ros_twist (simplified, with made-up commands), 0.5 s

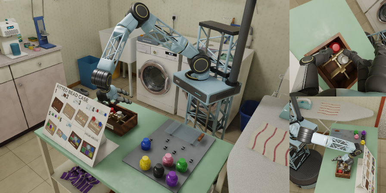R 676 -61 935, -30 -42 -86, -94 27 20, 30, tips 0 -27 175, 30 113 166, 0 26 178, -30 113 167. Camera 1099 1036 1670, -45 -74 -51, -86 51 1

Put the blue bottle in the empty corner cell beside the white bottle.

twist: {linear: {x: -0.001, y: 0.001, z: 0.008}, angular: {x: 0.00, y: 0.00, z: 0.00}}
gripper: {position: 0.031}
thumb: {thumb_x: 0.000, thumb_y: -0.001, thumb_z: 0.002}
index: {index_x: 0.000, index_y: 0.009, index_z: -0.008}
middle: {middle_x: 0.000, middle_y: 0.000, middle_z: 0.000}
ring: {ring_x: 0.000, ring_y: 0.010, ring_z: -0.010}
